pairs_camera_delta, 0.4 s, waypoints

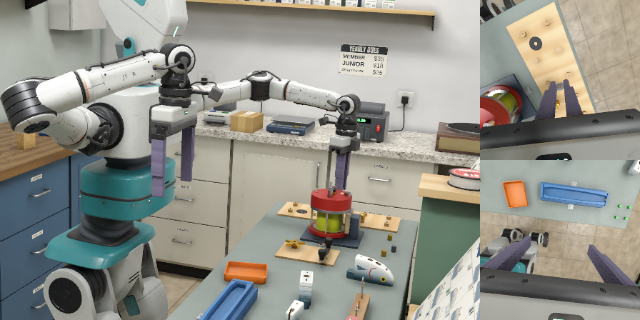R -140 48 1409, -5 97 23, -33 20 -92, 128. L 314 82 2108, -6 97 24, 54 -17 83, 17. Base. Camera 654, 5 -97 -23

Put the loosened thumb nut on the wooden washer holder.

R: position x=+0 y=+0 z=+0 | L: position x=+10 y=+44 z=+33 rotation rx=-1.5 ry=+26.7 rz=+6.1 grip=-9 | base forward=+0 left=+0 turn_left=+0.0
